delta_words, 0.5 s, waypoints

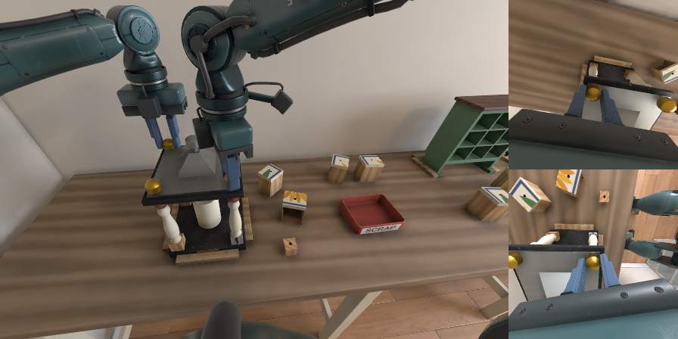R -42 240 276, 0 100 -1, 36 -1 -93, 25. L -193 240 395, 0 100 0, 100 0 8, 26. Base. Head -7 39. Camera 457, 0 63 78, 100 0 0

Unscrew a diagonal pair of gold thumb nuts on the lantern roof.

R up 1 ccw 64 close 6 L right 0 ccw 64 close 7 B500500500 E501500
